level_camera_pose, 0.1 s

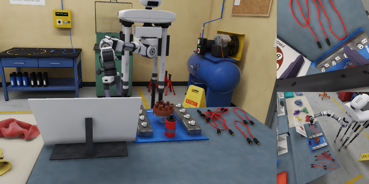R -115 429 1124, 15 99 -2, 34 -3 94, 110. Base. Camera 605, 1 33 94, 100 -4 0
R471607531515599498534497594110 B500500500

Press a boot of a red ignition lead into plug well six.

R475607528534594496529493596110
